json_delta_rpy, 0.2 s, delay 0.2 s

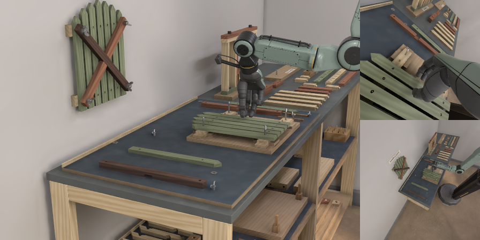R 520 -11 76, 0 26 -97, -3 -97 -26, 37, tips 19 28 148, 31 84 150, 8 84 150, -13 48 79. Base. Camera -33 1626 580, 43 -86 -29, -90 -44 -2

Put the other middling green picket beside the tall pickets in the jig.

{"arm": {"position": {"x": 4.8, "y": 21.0, "z": 13.0}, "rotation": {"roll": -0.4, "pitch": 0.3, "yaw": 7.1}, "grip": 0.34}}
